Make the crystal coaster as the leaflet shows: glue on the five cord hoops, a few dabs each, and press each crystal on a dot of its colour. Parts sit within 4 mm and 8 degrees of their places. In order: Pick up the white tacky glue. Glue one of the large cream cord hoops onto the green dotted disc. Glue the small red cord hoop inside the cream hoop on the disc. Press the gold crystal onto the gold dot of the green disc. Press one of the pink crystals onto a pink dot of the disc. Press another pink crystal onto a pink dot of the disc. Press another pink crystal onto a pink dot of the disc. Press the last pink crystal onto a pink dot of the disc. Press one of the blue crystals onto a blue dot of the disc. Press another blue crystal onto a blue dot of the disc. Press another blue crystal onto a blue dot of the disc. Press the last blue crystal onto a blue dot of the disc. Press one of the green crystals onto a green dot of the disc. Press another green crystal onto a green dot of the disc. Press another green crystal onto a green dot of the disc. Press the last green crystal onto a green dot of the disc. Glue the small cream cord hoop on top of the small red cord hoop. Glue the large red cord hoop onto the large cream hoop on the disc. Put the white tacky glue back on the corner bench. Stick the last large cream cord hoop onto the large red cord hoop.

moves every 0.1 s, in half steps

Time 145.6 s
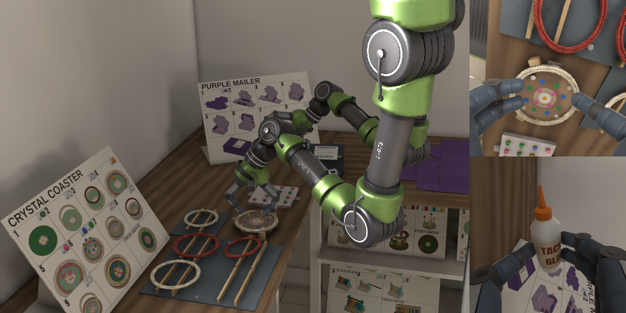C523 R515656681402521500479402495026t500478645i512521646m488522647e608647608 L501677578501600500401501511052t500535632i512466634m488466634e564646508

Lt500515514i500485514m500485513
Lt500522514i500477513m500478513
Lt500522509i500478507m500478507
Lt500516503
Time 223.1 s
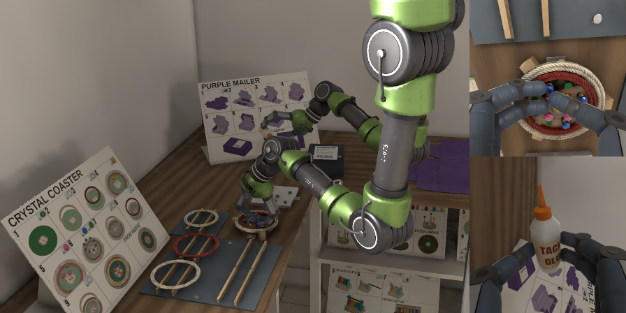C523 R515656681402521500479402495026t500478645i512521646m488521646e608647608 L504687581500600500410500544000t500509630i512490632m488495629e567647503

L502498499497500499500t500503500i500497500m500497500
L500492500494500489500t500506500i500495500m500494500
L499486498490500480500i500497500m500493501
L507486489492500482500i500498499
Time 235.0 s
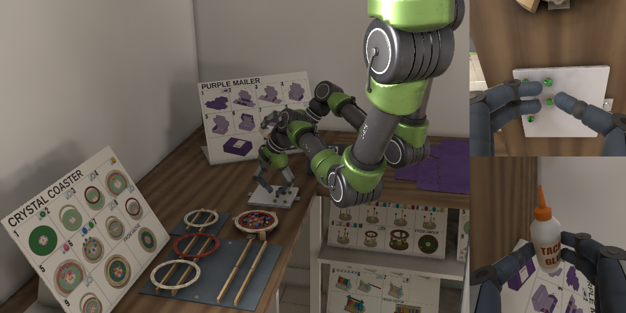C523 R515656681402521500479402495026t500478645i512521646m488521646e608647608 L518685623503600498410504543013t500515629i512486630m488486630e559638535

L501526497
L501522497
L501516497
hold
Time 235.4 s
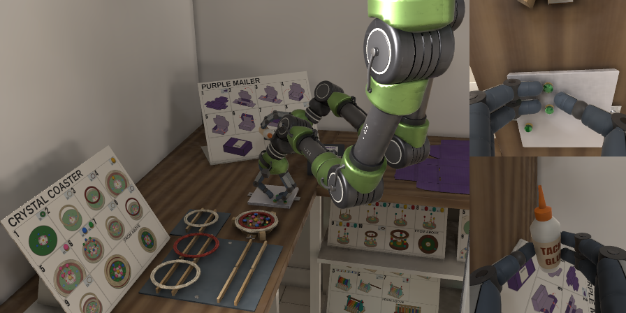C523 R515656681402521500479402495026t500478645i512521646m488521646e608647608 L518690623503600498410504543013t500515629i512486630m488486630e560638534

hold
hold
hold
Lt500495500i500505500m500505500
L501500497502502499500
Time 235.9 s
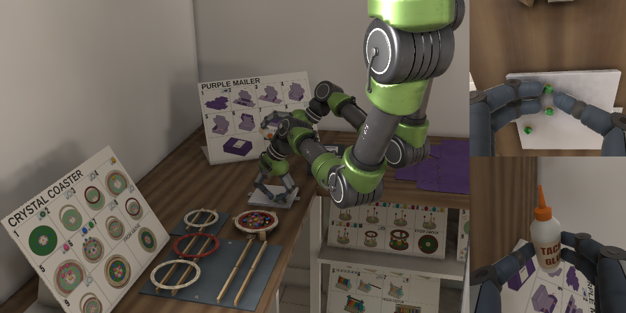C523 R515656681402521500479402495026t500478645i512521646m488521646e608647608 L518690623503600498410504543009t500513629i512488630m488488631e560638534

Lt500495500i500505500m500505500
Lt500495500i500502500m500505500
Lt500495500i500499500m500505500
Lt500499500i500501500m500500499
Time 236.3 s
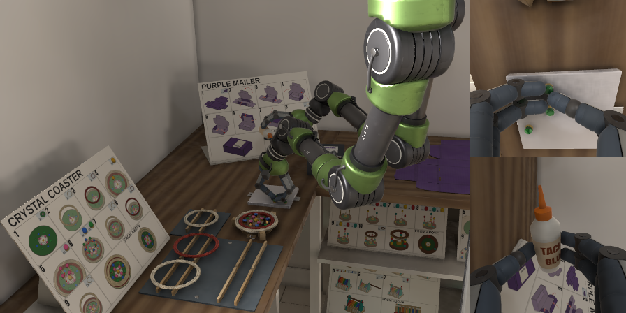C523 R515656681402521500479402495026t500478645i512521646m488521646e608647608 L518690623503600499410504544000t500508630i512489631m488494631e560638534

L501496497t500499498i500503498m500500499
L501492497t500499498i500504498m500500499
L501484497t500497498i500504498
L501478497
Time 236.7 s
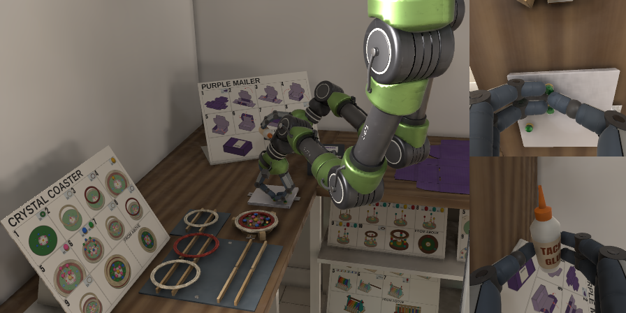C523 R515656681402521500479402495026t500478645i512521646m488521646e608647608 L518689623504600499410504544000t500509629i512489631m488493630e560638534

L501480497t500498499
Li500503499
hold
hold
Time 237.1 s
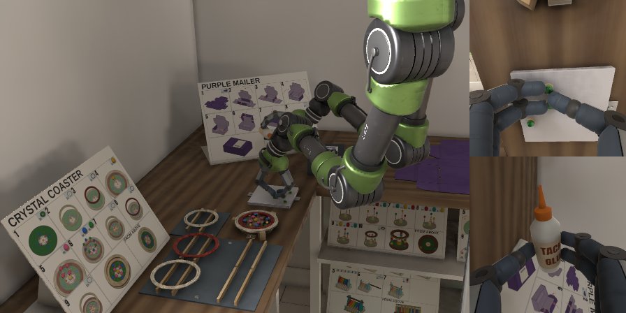C523 R515656681402521500479402495026t500478645i512521646m488521646e608647608 L518687623504600499410504544000t500508629i512489631m488494630e560638534

hold
L483476474
L465458448
L446460421
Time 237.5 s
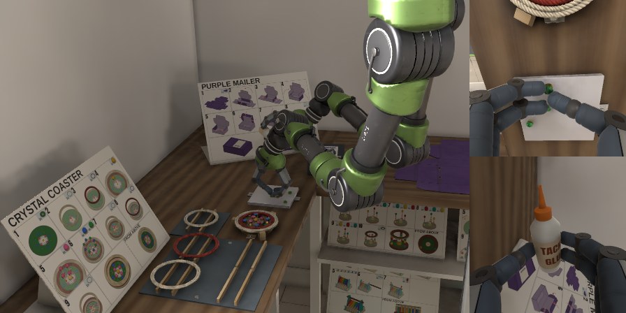C523 R515656681402521500479402495026t500478645i512521646m488521646e608647608 L515683618504600499410504544000t500508629i512489631m488494630e559639532

L437476407
L438492409498498501500
L445496419
L454498433
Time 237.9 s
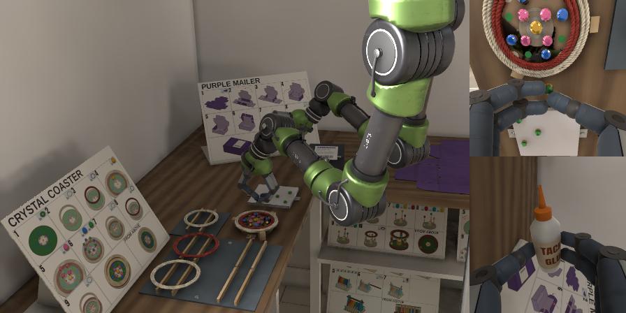C523 R515656681402521500479402495026t500478645i512521646m488521646e608647608 L505681604504600498410504543000t500508629i512489631m488494630e558642523

L463500443
L468502451
L474506458
L480512469
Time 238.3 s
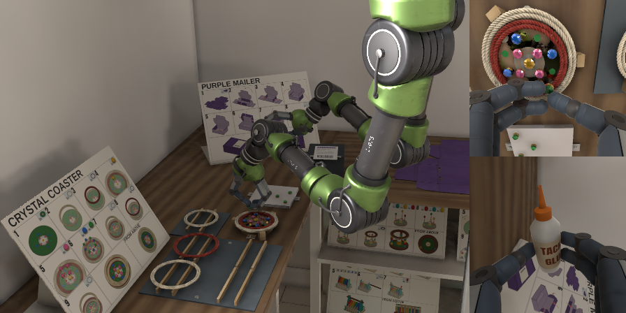C523 R515656681402521500479402495026t500478645i512521646m488521646e608647608 L499682596503600498410504543000t500508629i512489631m488494630e558644518

L487520479
L494524487
L498522492
L499514496
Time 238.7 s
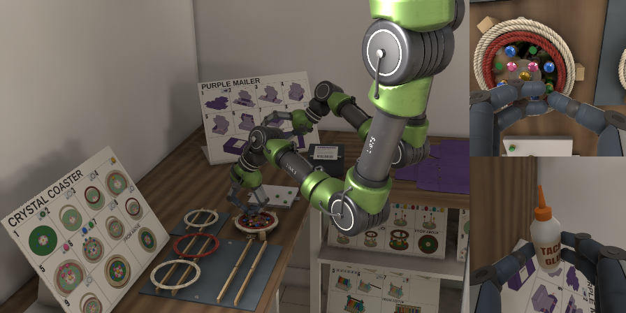C523 R515656681402521500479402495026t500478645i512521646m488521646e608647608 L498685594503600498410504543000t500508629i512489631m488494630e559644516

hold
hold
hold
Lt500499500
Li500501500
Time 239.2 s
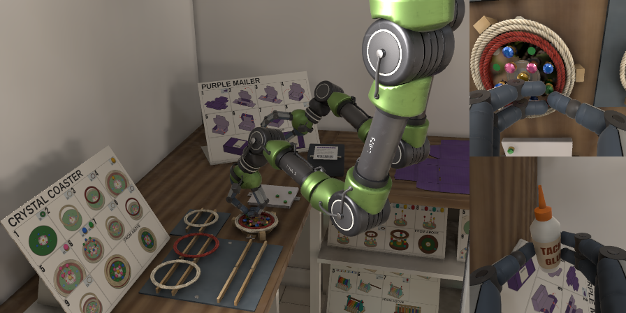C523 R515656681402521500479402495026t500478645i512521646m488521646e608647608 L498686594503600498410504543000t500509629i512489631m488494630e559644516

L501500497t500501500i500499500m500499500
L501498497t500502500i500497500m500497500
L501494497498500494500t500504500i500496500m500496500
L501488497496500489500t500506500m500494501
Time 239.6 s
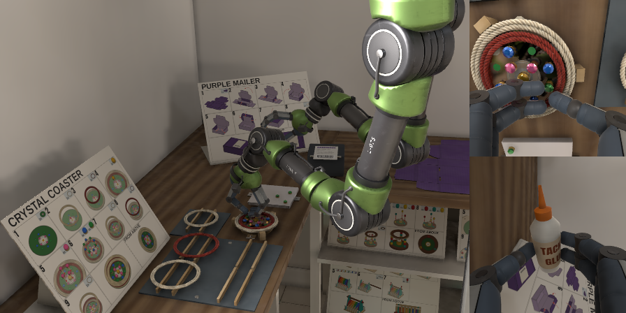C523 R515656681402521500479402495026t500478645i512521646m488521646e608647608 L498686594503600498410504543003t500510629i512488631m488492629e558644516

L508488487496500489500m500495501
L516494478i500500499
L516500478
L510504484m500499500
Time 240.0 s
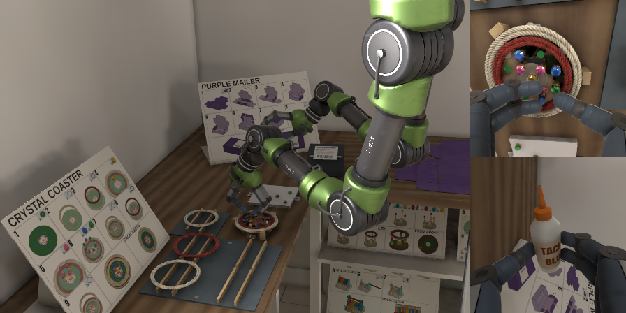C523 R515656681402521500479402495026t500478645i512521646m488521646e608647608 L499685592509600496410510543012t500515629i512486631m488487630e558644516

L504508492
L501512497
hold
hold
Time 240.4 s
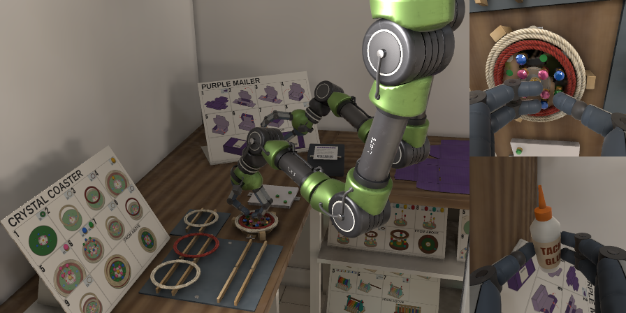C523 R515656681402521500479402495026t500478645i512521646m488521646e608647608 L500686591509600496410509543011t500514628i512486630m488486630e559644515

hold
L503488497t500501502
L507474502t500502502
L531472530501500502500
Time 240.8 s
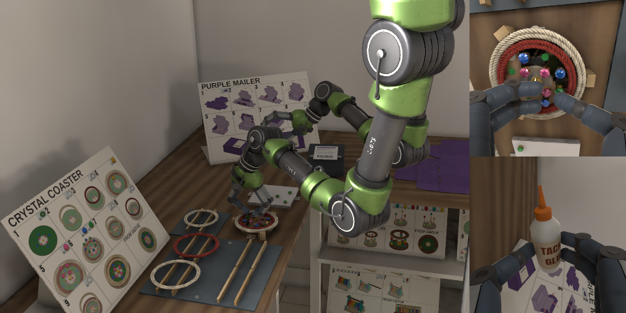C523 R515656681402521500479402495026t500478645i512521646m488521646e608647608 L500684592509600496410510543012t500515630i512486630m488486630e559644516

L557478560502498506500
L578488582502498508500t500499500
L585492590503496510500
L582492585504496507500
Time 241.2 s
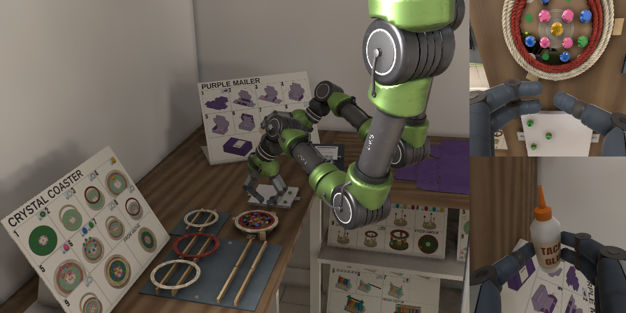C523 R515656681402521500479402495026t500478645i512521646m488521646e608647608 L512682605504600497409505542012t500515630i512486630m488486630e560643521

L573492578504496507500
L562494562504498505500
L550496553504498505500
L542502541503498503500
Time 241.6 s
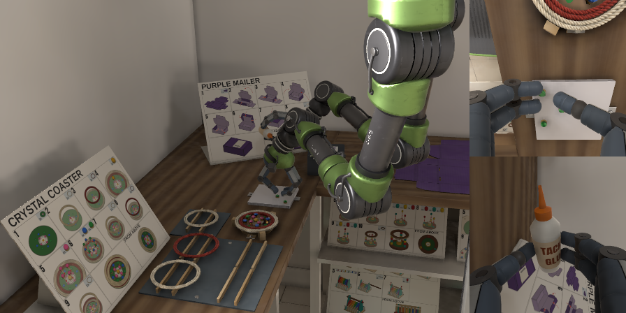C523 R515656681402521500479402495026t500478645i512521646m488521646e608647608 L522682616501600499409501540011t500515630i512486630m488486630e563641528

L534510535503498503500
L524520522
L514530512
L505532503
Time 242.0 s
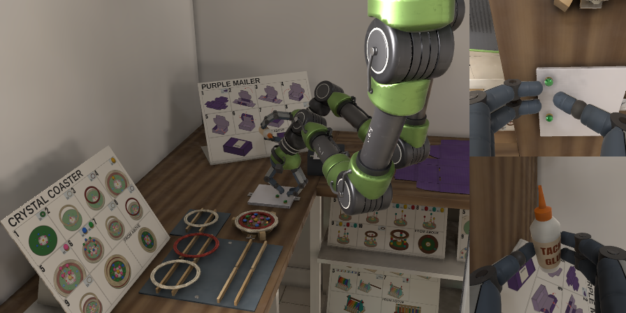C523 R515656681402521500479402495026t500478645i512521646m488521646e608647608 L526685620500600500408500540011t500515630i512486630m488486630e564640530

L502530499
L501526497
L501520497
L501512497
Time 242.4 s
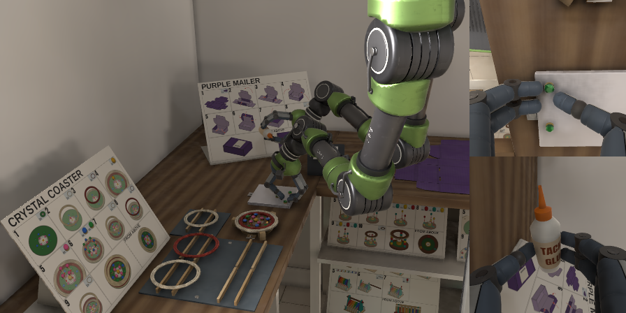C523 R515656681402521500479402495026t500478645i512521646m488521646e608647608 L526690620500600500408500540011t500515630i512486630m488486630e564640530

hold
hold
hold
Rt500507499m500493498 Lt500495500i500504500m500504500
L500500500i500505500m500505500
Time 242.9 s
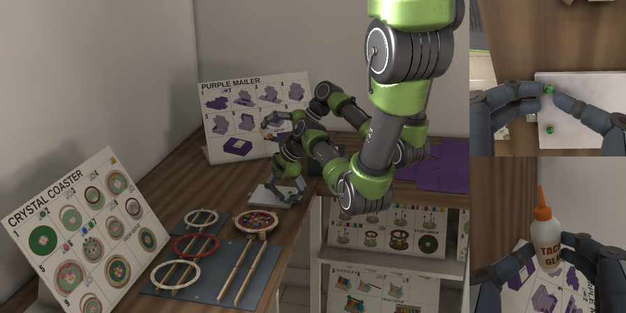C523 R515656681402521500479402495026t500478645i512521646m488521646e608647608 L526690620500600500408500540010t500514630i512487630m488487630e564641530

Lt500495500i500505500
Lt500495500i500505500m500505500
Lt500499500i500501500m500505500
L501498497i500500499m500505500
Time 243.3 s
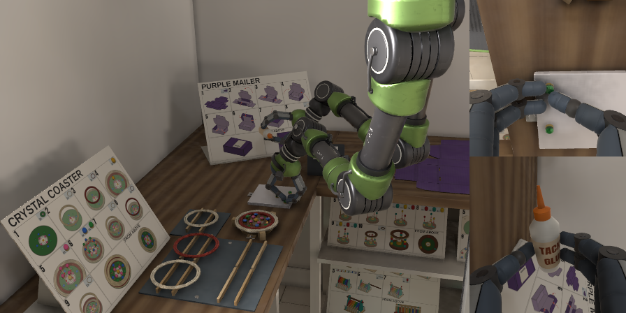C523 R515656681402521500479402495026t500477646i512521646m488521646e608647608 L526690621500600500408500540001t500509630i512490632m488493631e564640530

L501496497t500498498i500503498m500500499
L501492497t500496498m500499499
Rt500509497i500495498m500494498 L501484497
L501478497t500496498i500504498
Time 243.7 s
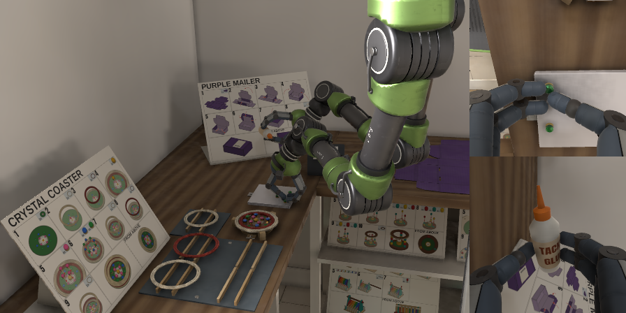C523 R515656681402521500479402495026t500477646i512521646m488521646e608647608 L526689621500600500408500540000t500508630i512489631m488494630e564640530

L501480497i500505498
Lm500501500
hold
hold
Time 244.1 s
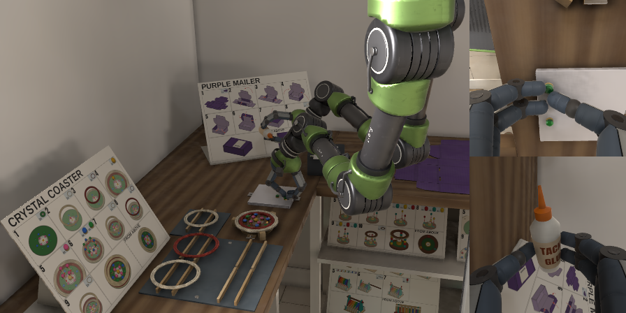C523 R515656681402521500479402495026t500478646i512521646m488521646e608647608 L526687621500600500408500540000t500508630i512489632m488494630e564640530

hold
L483478474
L463458449
L441460420
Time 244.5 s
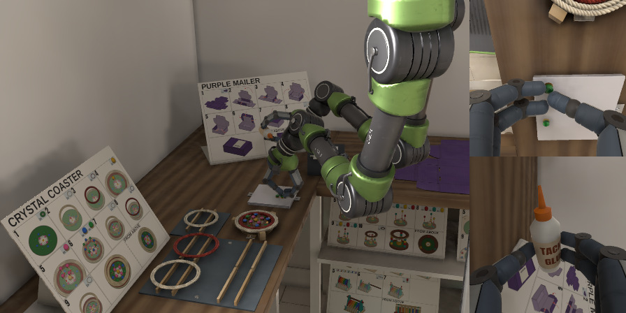C523 R515656681402521500479402495026t500478646i512521646m488521646e608647608 L523683616500600500408500540000t500508630i512489632m488494630e563641528

L431476400
L424492394
L427496395
L436498409
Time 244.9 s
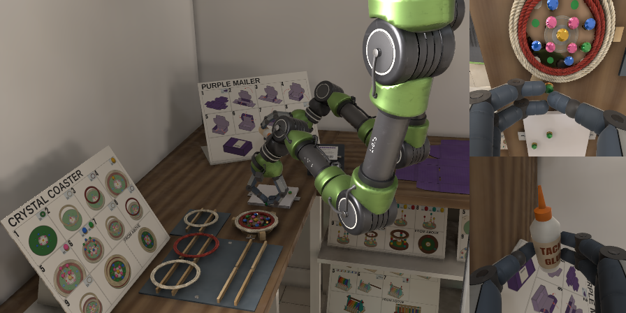C523 R515656681402521500479402495026t500478646i512521646m488521646e608647608 L510681599500600501408500540000t500508630i512489632m488494630e563645517

L446498421
L455500437
L462500445
L467500454
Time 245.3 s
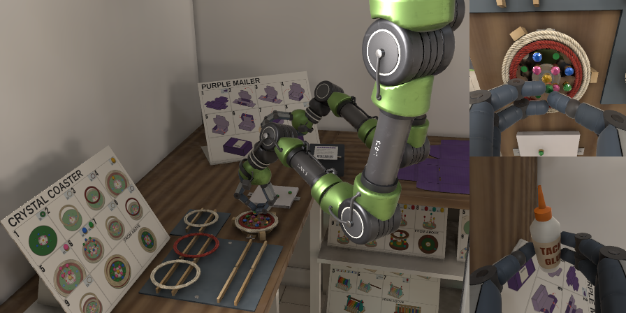C523 R515656681402521500479402495026t500478646i512521646m488521646e608647608 L502681589500600500408500540000t500508630i512489632m488494630e563646511

L472504458
L480512469498500501500
L486518477
L491522486
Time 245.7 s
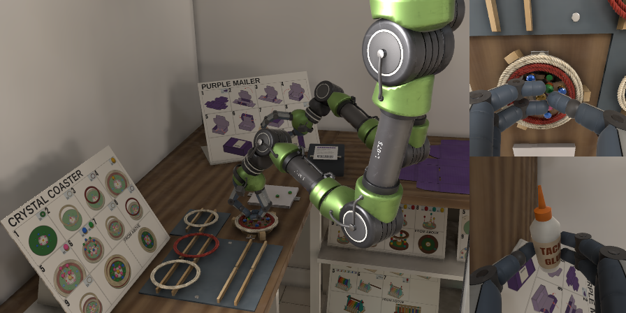C523 R515656681402521500479402495026t500478646i512521646m488521646e608647608 L499684584500600500408500540000t500508630i512489632m488494630e563646508

L498520492
L501514496
hold
L501502497
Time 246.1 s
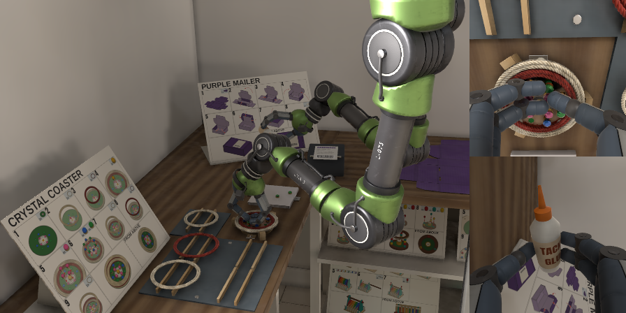C523 R515656681402521500479402495026t500478646i512521646m488521646e608647608 L499686583500600499408500540000t500508630i512489632m488494630e564647507

hold
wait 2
Lt500498499i500504498
L501500497502500499500t500499500i500502499
Lt500501500i500499500m500499500
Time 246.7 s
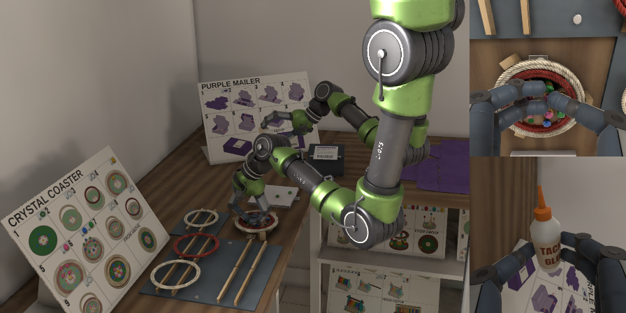C523 R515656681402521500479402495026t500478646i512521646m488521646e608647608 L499686583500600500408500540000t500508630i512489632m488494630e564647507

L501498497501500497500t500502500i500497500m500497500
L500494500496500489500t500504500i500496500m500496500
L499488498492500482500t500506500i500496500m500493501
L507490489492500482500i500498500
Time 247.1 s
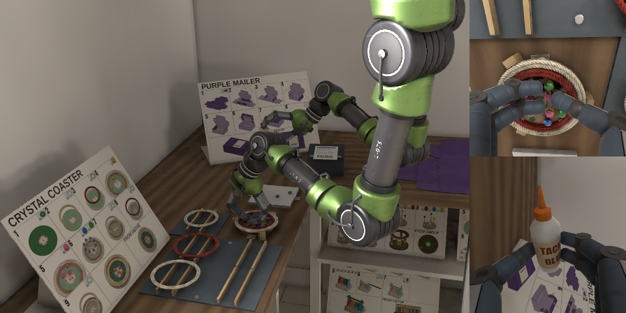C523 R515656681402521500479402495026t500478646i512521646m488521646e608647608 L499685583507600497408507540009t500513630i512485632m488489630e562646509

L514494479i500500499
L516502476m500498500
L512504484
L506510492m500499500
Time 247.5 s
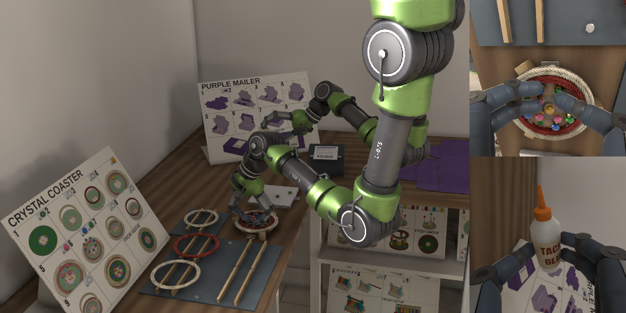C523 R515656681402521500479402495026t500478646i512521646m488521646e608647608 L501685580510599496409511540012t500515630i512486631m488487630e562646508

L501512497
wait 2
Lt500502501
hold
Lt500503502
hold
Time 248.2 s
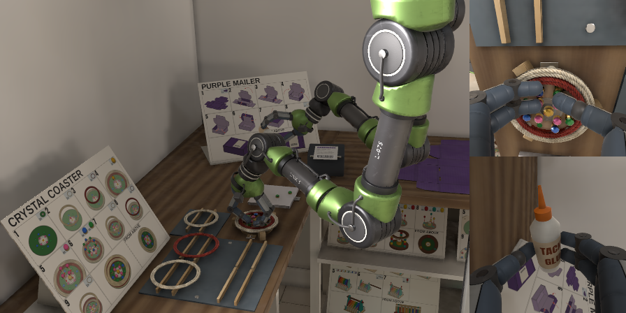C523 R515656681402521500479402495026t500478646i512521646m488521646e608647608 L501686580510599496409510540011t500514628i512486631m488486630e563646508

L503496497t500503503
L503480497
L510474520t500503503
L526476561501500502500t500501501
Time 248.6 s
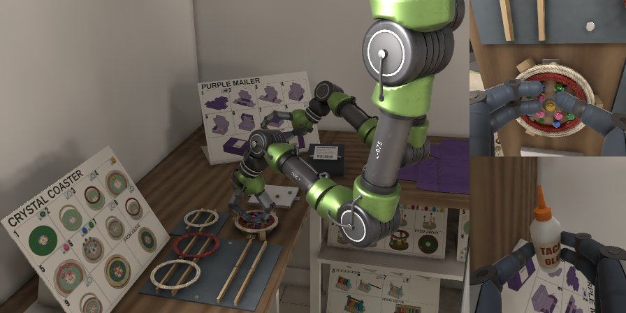C523 R515656681402521500479402495026t500478646i512521646m488521646e608647608 L501684581510599496409511539013t500516631i512486631m488486630e562646509

L539484597501502502500t500499499
L549490617501504502500
L551492622501504502500
L552494624
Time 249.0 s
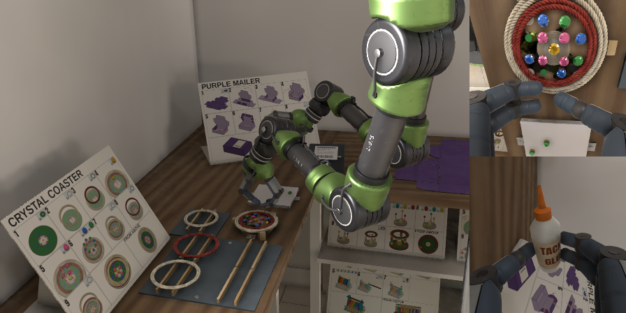C523 R515656681402521500479402495026t500478646i512521646m488521646e608647608 L509682601509600496409510541013t500515630i512486631m488486630e559644519

L550494618503502503500
L548494613503502503500
L542494598
L535494585503502501500
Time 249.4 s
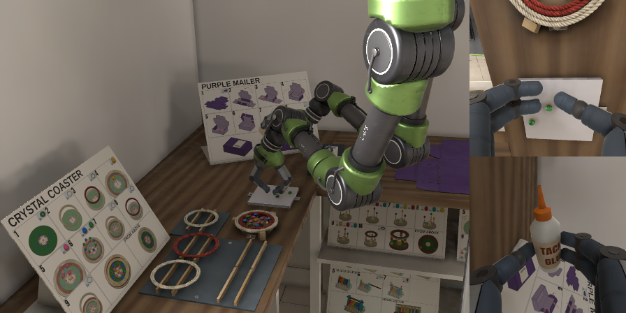C523 R515656681402521500479402495026t500478646i512521646m488521646e608647608 L516682620507600496410508542012t500515630i512486631m488486630e558638533

L530498568
L524502557503502501500
L520512542
L512522525
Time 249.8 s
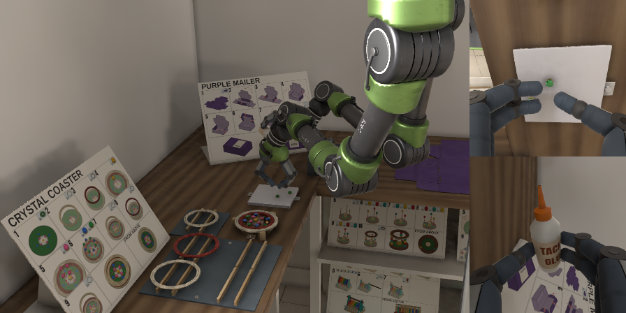C523 R515656681402521500479402495026t500478646i512521646m488521646e608647608 L520683630506600497410507543012t500515630i512486631m488486630e558634541

L506532511
L503532503
L502530499
L501526497
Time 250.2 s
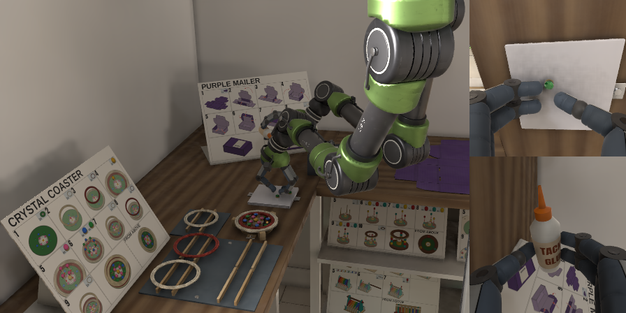C523 R515656681402521500479402495026t500478646i512521646m488521646e608647608 L521688631506600497410507543012t500515630i512486631m488486630e558634542

Ri500495499 L501518497
hold
hold
hold
L501498497500502500500t500495500i500504500m500504500
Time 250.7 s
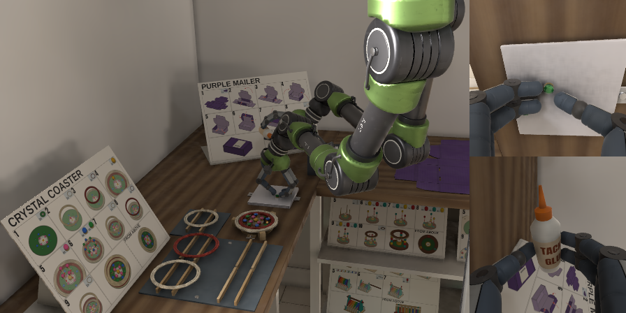C523 R515656681402521500479402495026t500478645i512521646m488521646e608647608 L521690631506600497410507543012t500515630i512486631m488486630e558634542

Li500505500m500505500
Lt500495500i500505500m500505500
Lt500495500i500505500m500505500
Lt500495500i500500499m500505500
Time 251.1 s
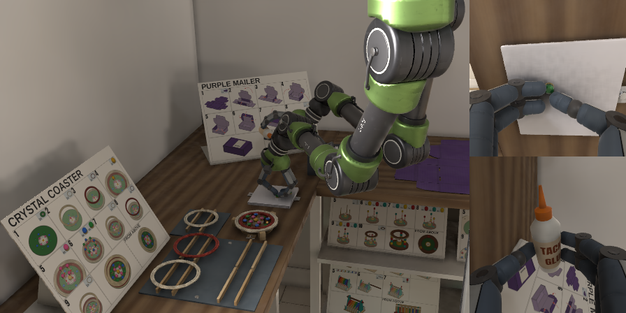C523 R515656681402521500479402495026t500478645i512521646m488521646e608647608 L521690631506600497410507544003t500510630i512489631m488491631e558634542

Lt500497500i500501499m500502500
L499498496t500498498i500503498m500500499
L499494496t500498497i500505498m500500499
L501484496t500497497i500506498m500501499
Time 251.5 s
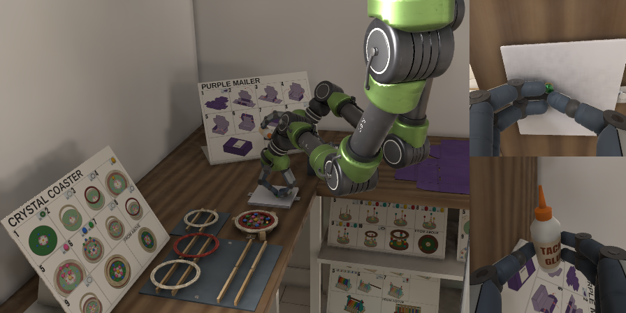C523 R515656681402521500479402495026t500478645i512521646m488521646e608647608 L521690631506600497410507544000t500508630i512489631m488493630e558634542

L501478497
L501480497
hold
hold
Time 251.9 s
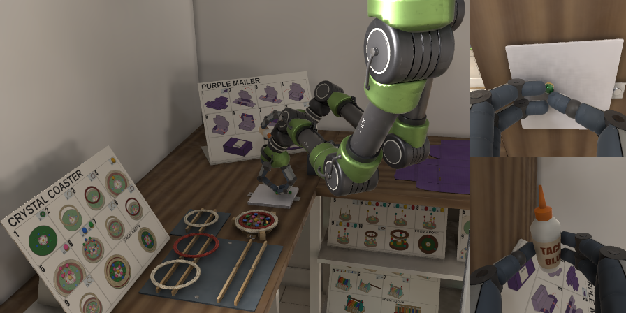C523 R515656681402521500479402495026t500478645i512521646m488521646e608647608 L521687631506600497410507544000t500508629i512489632m488494630e558634542

hold
hold
L494476475
L486458448
L473460416
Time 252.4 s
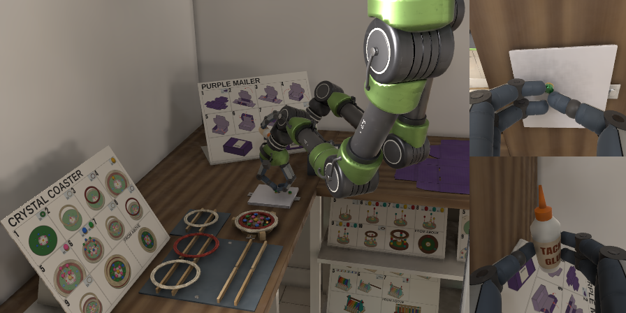C523 R515656681402521500479402495026t500478645i512521646m488521646e608647608 L520684628506600497410507544000t500508629i512489632m488494630e558635539

L467476397
L466492393
L471498402
L476498417
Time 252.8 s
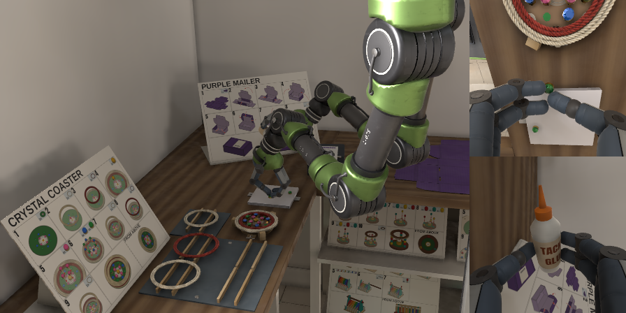C523 R515656681402521500479402495026t500478645i512521646m488521646e608647608 L515681613506600497410507544000t500508629i512489632m488494630e559641527

L480500429
L481500439
L483500447
L486504454
